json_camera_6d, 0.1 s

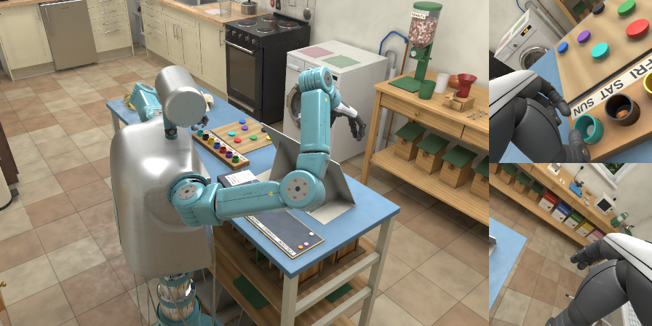R 273 -70 1211, 0 84 55, 94 -19 29, 96, tips 15 -12 123, 21 106 124, 4 106 125. L -230 -173 2167, 0 84 54, -70 39 -60, 12, tips 17 -28 107, 18 -66 108, 6 -43 74. Base. Camera 1090, 0 -84 -55
{"right": {"position": [0.273, -0.070, 1.211], "rotation": [-0.351, -0.511, 0.784, 0.936, -0.193, 0.294], "gripper": 0.096, "thumb": [0.015, -0.012, 0.123], "index": [0.021, 0.106, 0.124], "middle": [0.004, 0.106, 0.125]}, "left": {"position": [-0.230, -0.173, 2.167], "rotation": [0.716, 0.375, -0.588, -0.698, 0.390, -0.601], "gripper": 0.012, "thumb": [0.017, -0.028, 0.107], "index": [0.018, -0.066, 0.108], "middle": [0.006, -0.043, 0.074]}, "base": [0.000, 0.000, 0.000]}

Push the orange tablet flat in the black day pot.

{"right": {"position": [0.273, -0.070, 1.211], "rotation": [-0.351, -0.511, 0.784, 0.936, -0.193, 0.293], "gripper": 0.096, "thumb": [0.015, -0.012, 0.123], "index": [0.021, 0.106, 0.124], "middle": [0.004, 0.106, 0.125]}, "left": {"position": [-0.233, -0.202, 2.160], "rotation": [0.716, 0.375, -0.589, -0.698, 0.390, -0.601], "gripper": 0.012, "thumb": [0.017, -0.028, 0.107], "index": [0.018, -0.066, 0.108], "middle": [0.006, -0.043, 0.073]}, "base": [0.000, 0.000, 0.000]}
